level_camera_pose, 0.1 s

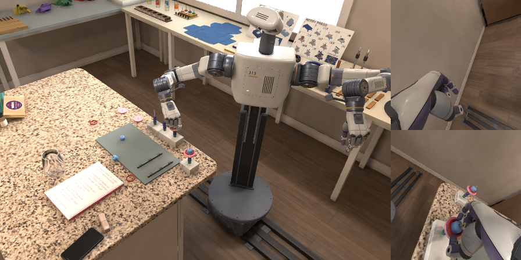R -78 973 1256, 0 100 -2, 49 -2 -87, 24, tips 17 20 106, 16 74 108, 6 43 70, -10 41 61, -21 40 56. L 607 791 924, 0 100 0, -5 0 100, 14, tips 15 -26 125, 15 -67 125, 6 -43 74, -10 -40 66, -21 -39 60. Base. Camera 1072, 2 62 79, 100 -3 0
R480743564500600498549498413024t500500500i500500500m500500500r500500500l500500500 L652698481500600500495500600014t500500500i500500500m500500500r500500500l500500500 B500500500

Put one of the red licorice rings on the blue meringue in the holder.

R480743564500600498549498413028t500497500i500503499m500500501r500500501l500499500 Lr500501499
